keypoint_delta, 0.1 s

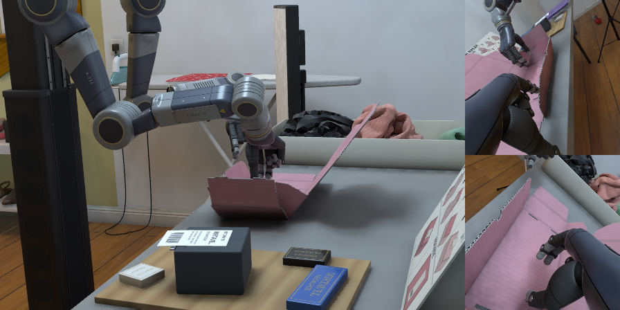R 46 396 1492, -1 100 0, 32 0 95, 49, tips 15 12 125, 23 76 126, 6 75 125, -10 41 66, -22 39 59. L -8 398 1800, 2 95 -31, -5 31 95, 72, tips 15 12 123, 15 -106 124, 6 -43 75, -10 -40 67, -21 -39 60. Base. Camera 1225, -1 22 98, 100 4 0

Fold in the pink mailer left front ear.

R499540500503499504500499496t500500499i500498500m500499500r500500500l500500500 L500518484497494534497523536t500500500i500500500m500500500r500500500l500500501 B500500500
